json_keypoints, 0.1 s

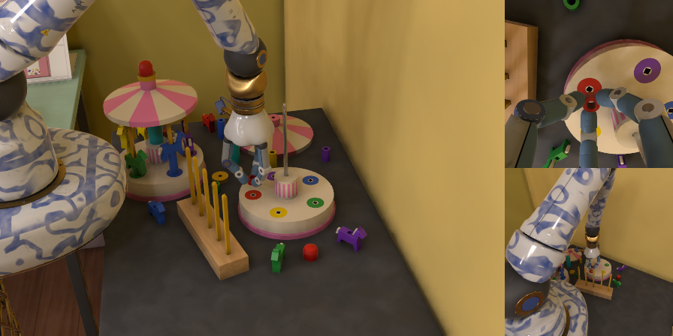R 459 90 83, -1 1 -100, 100 -5 -1, 13, tips 0 -13 147, 15 8 147, -11 6 147. Base. Camera 313 -905 759, 12 83 -55, 98 -18 -4
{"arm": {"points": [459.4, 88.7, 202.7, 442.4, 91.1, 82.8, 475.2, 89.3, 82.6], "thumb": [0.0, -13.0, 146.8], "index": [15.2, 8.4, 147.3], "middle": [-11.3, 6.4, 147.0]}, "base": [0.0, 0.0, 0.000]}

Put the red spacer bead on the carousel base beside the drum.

{"arm": {"points": [459.5, 89.0, 200.7, 448.9, 91.0, 80.7, 468.9, 89.9, 80.6], "thumb": [0.0, -9.0, 144.9], "index": [8.8, 4.3, 144.3], "middle": [-6.5, 5.0, 145.0]}}
